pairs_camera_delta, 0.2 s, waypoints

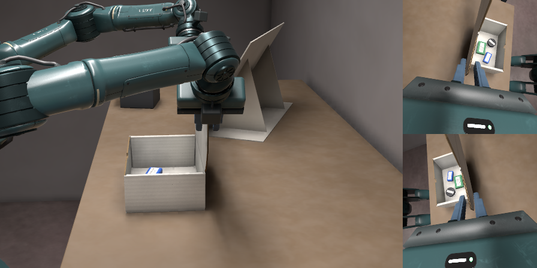R 11 -19 1048, -4 46 89, 100 0 5, 20. L -16 -118 1351, 8 89 -45, -99 4 -11, 20. Base. Camera 500, 0 -95 -31

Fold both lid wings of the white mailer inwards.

R: position x=-1 y=+11 z=+21 rotation rx=+0.0 ry=+0.2 rz=-0.5 grip=-8 | L: position x=+2 y=+21 z=-11 rotation rx=+0.0 ry=-0.4 rz=-0.2 grip=-8 | base forward=+0 left=+0 turn_left=+0.0
